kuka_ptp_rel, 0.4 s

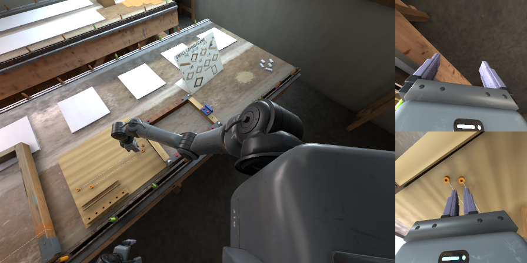R joints 28 9 14 58 -34 -88 -12, 567 -367 845, -1 0 -100, -49 87 0, 16. L joints 8 -2 -15 77 -6 -86 21, 463 128 783, 0 0 -100, 0 100 0, 94. Torso joints 537. Base. Head -83 60. Camera 168 -66 1654, 6 -49 -87, -99 -12 0

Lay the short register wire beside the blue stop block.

R: PTP_REL {A1 3.80, A2 0.38, A3 -6.31, A4 -6.55, A5 -3.92, A6 4.40, A7 -8.06}
